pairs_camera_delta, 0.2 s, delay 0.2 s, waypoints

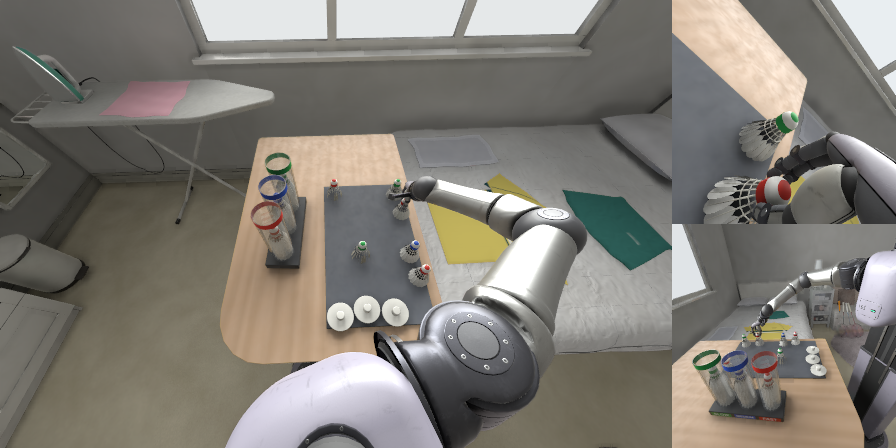R 255 -85 825, 0 54 84, 17 -83 53, 22, tips 13 19 105, 20 53 106, 5 54 106, -9 34 56. Base. Head -21 57. Camera 735, 0 -54 -84

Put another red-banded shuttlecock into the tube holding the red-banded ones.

position x=-50 y=-21 z=-70 rotation rx=+0.0 ry=-4.4 rz=-6.7 grip=-4 thumb thumb_x=+0 thumb_y=+2 thumb_z=-1 index index_x=+0 index_y=-1 index_z=-1 middle middle_x=+0 middle_y=-1 middle_z=-1 ring ring_x=+0 ring_y=+0 ring_z=-2 | base forward=+0 left=+0 turn_left=+0.0 | head pan=+0.5 tilt=-0.2
